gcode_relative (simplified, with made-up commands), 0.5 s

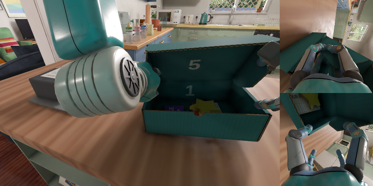R 431 -147 997, 76 0 -64, 45 -72 54, 92, tips 0 -53 123, 60 0 123, 0 53 123, -53 0 123. L 461 113 951, 91 0 -41, 28 73 62, 1, tips 0 7 122, 7 0 122, 0 -8 123, -7 0 122. Base. Head 20 31. Camera 161 31 1105, 80 29 -52, 34 -94 0

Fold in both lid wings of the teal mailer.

T1 G91 G1 X4.1 Y-7.0 Z27.5 A0.4 B17.1 C0.1 S100.3
T1 M100 (index) -3.0 0.0 0.4
T2 G91 G1 X0.0 Y0.0 Z0.0 A0.0 B0.0 C0.0 S0.0
T2 M100 (thumb) 0.0 0.1 -1.8
T2 M100 (index) 1.0 0.0 1.6
T2 M100 (middle) -0.5 1.0 -1.8
